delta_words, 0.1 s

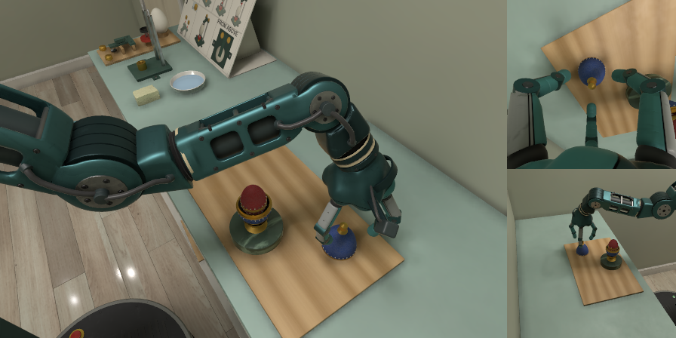R 128 469 300, 0 100 0, -93 0 36, 72, tips 0 -45 152, 38 22 153, -38 22 152. Camera 557, -4 74 68, 100 6 0

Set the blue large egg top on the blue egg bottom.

R down 3 open 1t500500500i499500500m500500500
